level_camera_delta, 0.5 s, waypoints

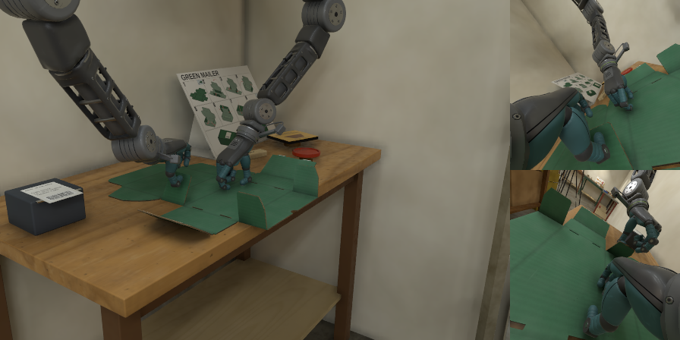R -49 421 1181, 0 100 -1, -71 -1 -70, 24, tips 16 20 106, 17 73 107, 6 44 74, -10 40 66. L -175 357 1105, 14 88 46, -26 48 -84, 22, tips 21 -22 105, 16 -75 108, 6 -44 74, -10 -40 66. Base. Camera 419, 0 30 96, 100 -1 0

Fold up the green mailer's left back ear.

R502496503501500499509t503498502i497515505m500500500r500500500 L506542521490492503504t497504502i500500500m500500500r500500500 B500500500
